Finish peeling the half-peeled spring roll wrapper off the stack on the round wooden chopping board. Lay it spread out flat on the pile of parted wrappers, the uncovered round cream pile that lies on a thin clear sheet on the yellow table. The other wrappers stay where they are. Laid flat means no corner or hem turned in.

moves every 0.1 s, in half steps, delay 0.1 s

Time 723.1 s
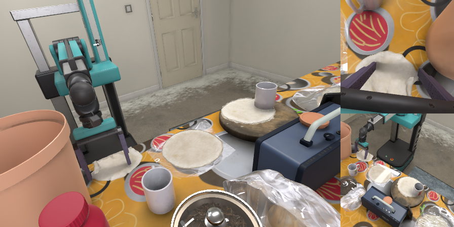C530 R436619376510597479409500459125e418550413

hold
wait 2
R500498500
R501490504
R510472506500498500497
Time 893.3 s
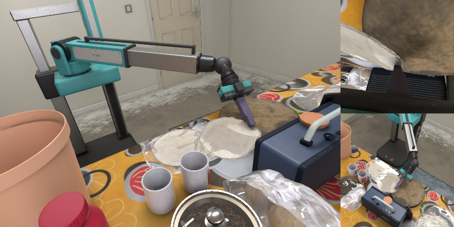C530 R568609406523564426595500530000e529562466

R519510501
R517510501
hold
hold
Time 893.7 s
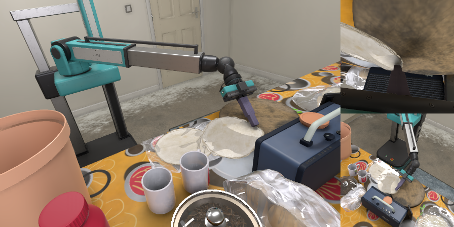C530 R571609406523564426595500530000e531562466

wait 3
R507512502
R511510501
R515510502
R517512501
R517510501
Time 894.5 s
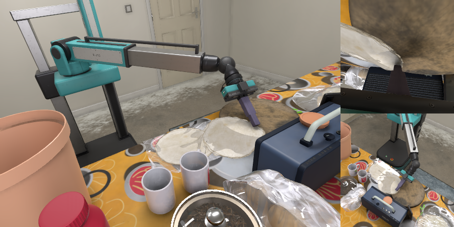C530 R572609406523564426595500530000e533562466

R517510501
R517510501
R515510502
R515510502
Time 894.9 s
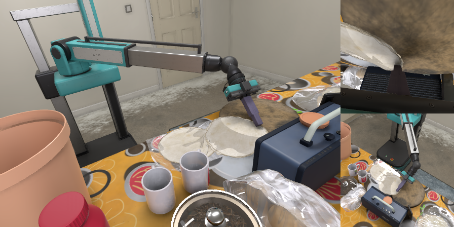C530 R574609406523564426595500530000e535562466

R515510502
R515510502
hold
hold
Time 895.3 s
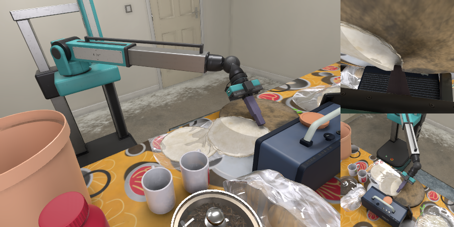C530 R577609406523564426595500530000e537562466

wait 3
R504510501502498499500
R511510501502496499500
R513510501
R515510500502494499500
